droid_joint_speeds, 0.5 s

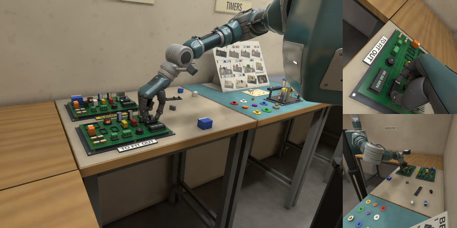R joints 72 74 -97 122 69 -35 5, 434 -181 894, 0 0 -100, 67 74 0, 11, tips 15 28 123, 16 64 125, 6 43 73, -10 40 65, -21 40 58. Torso joints 731. Base. Camera 204 438 1178, 24 -90 -38, -96 -27 5

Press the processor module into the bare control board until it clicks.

[-0.02, -0.01, -0.01, -0.01, -0.02, 0.02, 0.00, 0.89, 0.000, 0.003, 0.000, 0.001, -0.001, 0.000, 0.002, 0.002, 0.001, 0.000, 0.000, 0.000, -0.001, -0.002, 0.000, 0.000, 0.000, 0.000, 0.000]
